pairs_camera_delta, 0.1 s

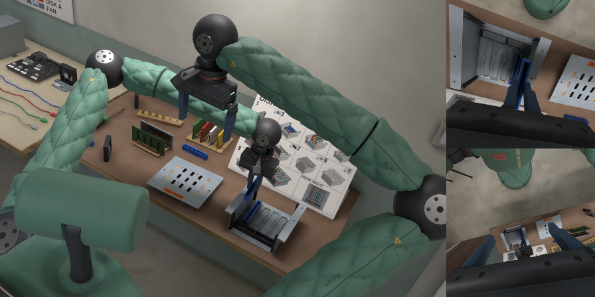R -42 -53 956, -13 78 61, -82 -43 37, 110. L 95 119 1349, -14 78 61, -89 -37 28, 14. Base. Camera 1034, 13 -78 -61

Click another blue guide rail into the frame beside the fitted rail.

R: position x=+1 y=+1 z=+0 rotation rx=+0.0 ry=+0.0 rz=+0.1 | L: position x=+40 y=+16 z=-13 rotation rx=-0.3 ry=+3.1 rz=+2.1 grip=-14 | base forward=+0 left=+0 turn_left=+0.0
